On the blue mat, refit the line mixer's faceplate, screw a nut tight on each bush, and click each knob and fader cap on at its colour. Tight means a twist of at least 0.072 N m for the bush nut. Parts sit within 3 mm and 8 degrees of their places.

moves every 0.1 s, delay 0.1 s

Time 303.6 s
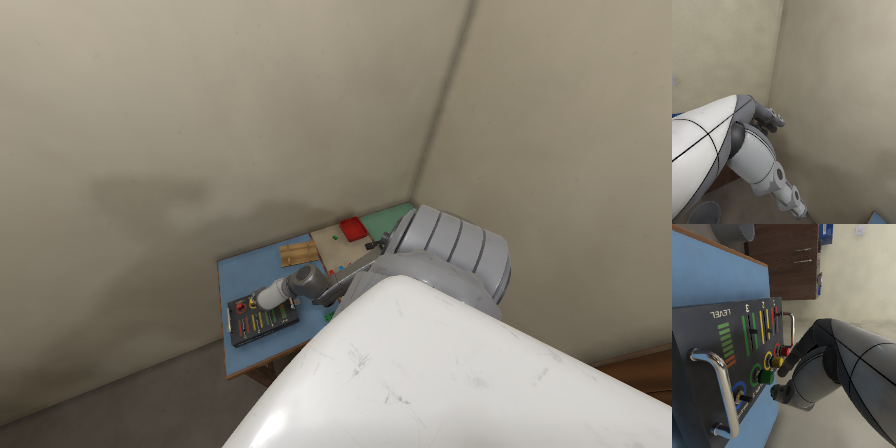C547 R437683336449568553428500431004t516534634i517563636m507547580r489543571e557616349 L396515173487567573599511508104t509510633i525388635m507387635r489387631e428559094 E442547

Rt501506500i501494500
Rt501506500i500495500
Rt501505500
Rt501505500
R501502499t500503499i500497499
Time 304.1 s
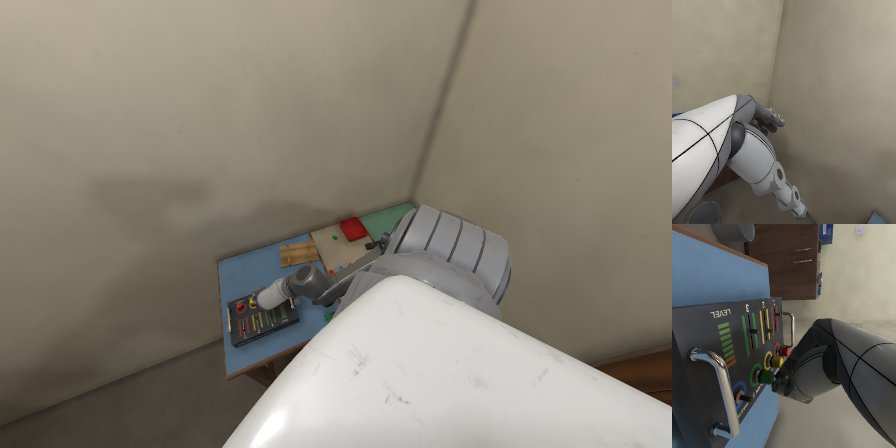C547 R437683337449568553428500431000t517542635i518556636m506547580r489543571e557616349 L396515173487567573599511508104t509510633i525388635m507387635r489387631e428559094 E442547

R501504499499500500500t501512496i502487496m500500498r500500498
R501506499t501508497i502490497m500500496r500500497
R501507499t501512496i502487495r500500497
R502509500t502522491i504478490m500500497r500500497
R502511501t504532485i506469483m500500497r500500497
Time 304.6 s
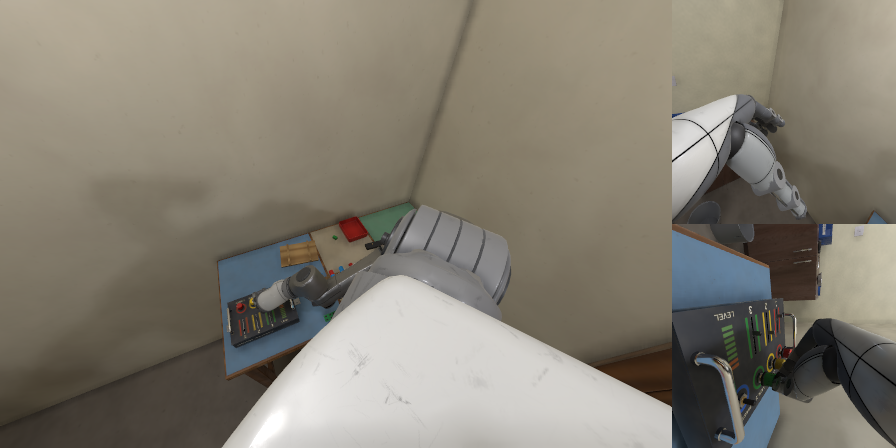C547 R436684336449568553428499431000t517543635i518554635m507547576r489543568e556617348 L396515173487567573599511508104t509510633i525388635m507387635r489387631e428559094 E442547

R502511501t504531485m500500497r500500497
Rt504531485m500500497r500501497
R502506501t504531485m500500497r500501497
R502501501t504531485m500500497r500501497
R502496501t503531485m500500497r500501497
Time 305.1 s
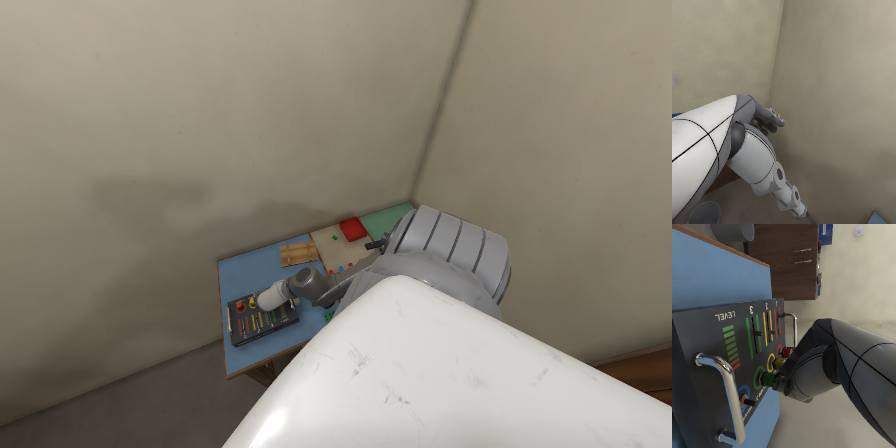C547 R436684336449568553428499431000t517543634i518554635m507547572r489544563e556618347 L396515173486567573599511508104t509510633i525388635m506387635r489387631e428559095 E442547

R502493501t503530485m500501497
R502493500t504530485r500501499
Rt504530486i506470484m500501498r500502499
Rt504529486
Rt504529486
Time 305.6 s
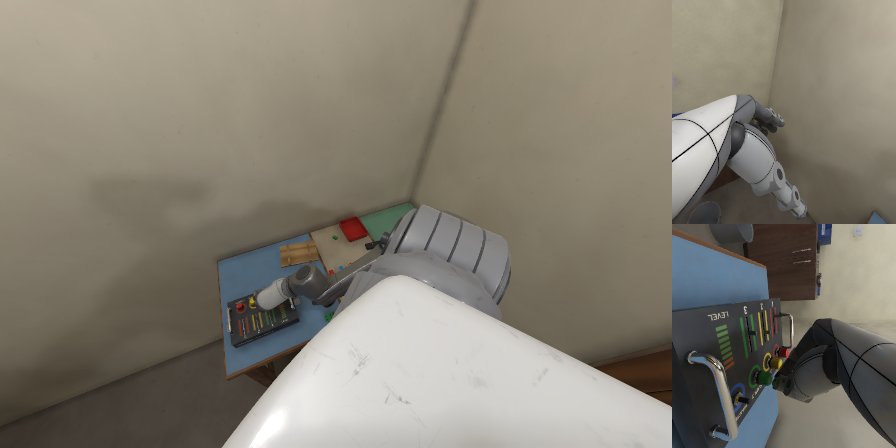C547 R437682336449568553428499431000t518544634i518554635m507548568r489547560e556615349 L396515173486567573599511508104t509510633i525388635m507387635r489387631e428559094 E442547

Rt503530486
Rt503530486
Rt503529486i506471484
R501500500t504522490i504478489m500501498r500501498
Rt503515494i503485494m500501497
Rt501506497i501494498r500501498
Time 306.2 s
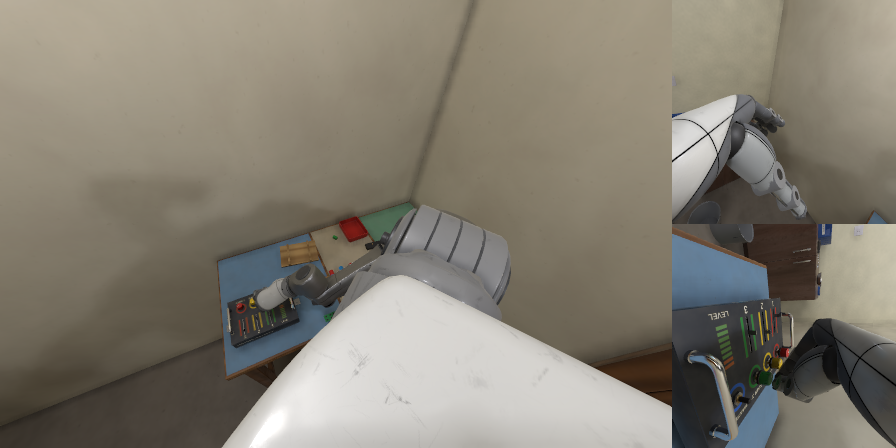C547 R437682336449568553428499431000t517544634i518554635m507549567r489547560e557616349 L396515173487567573599511508104t509510633i525388635m507387635r489387631e428559094 E442547

Rt500501499i498499499m500500501r500499500
Ri497499499m500499504r500499503
R501496500t500501499i500500499m500499505r500498504
R501489500t499495500i499506501m500499506r500498505
R508483503500502500500t498486500i498516501m500499509r500499506
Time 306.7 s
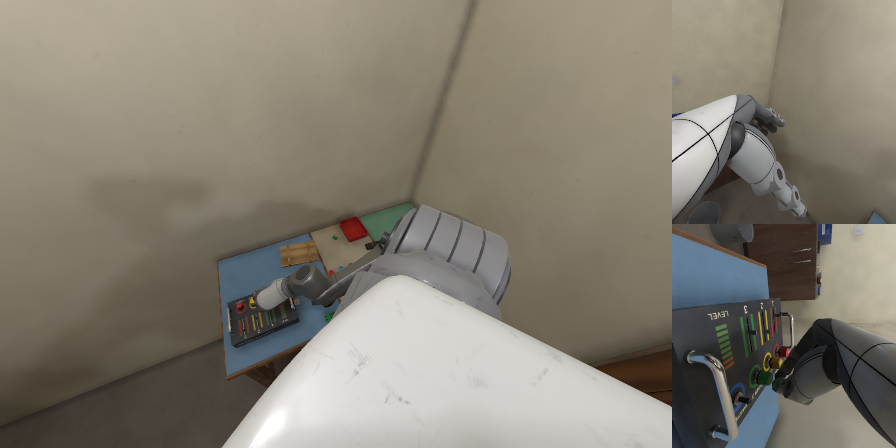C547 R436682336449568553428499431000t517542634i519556635m507548568r489546561e556615350 L396515173487567573599511508104t509510633i525388635m507387635r489387631e428559094 E442547

R522480511498506499500t497483500i497519500m500499509r500499506
R536482519497510498500t498488500r500499506
R543489522497512499500t499495500i499507500r500499505
R545495523498512499500m500500502
R546499523498511499500
